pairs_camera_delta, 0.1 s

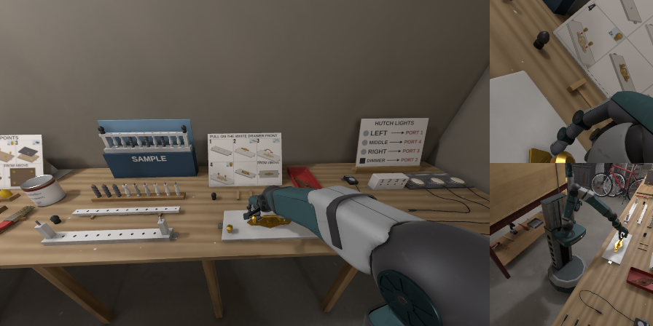R 42 226 685, 0 85 52, -27 -50 82, 1, tips 1 35 125, 29 58 124, 6 44 70. Base. Head 12 31. Camera 1451, 0 -86 -52

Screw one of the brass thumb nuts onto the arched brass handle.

position x=+0 y=-1 z=+0 grip=-1 thumb thumb_x=+12 thumb_y=+8 thumb_z=-1 index index_x=-4 index_y=-8 index_z=-3 middle middle_x=+0 middle_y=+0 middle_z=-1 | base forward=+0 left=+0 turn_left=+0.0 | head pan=+0.0 tilt=+0.1
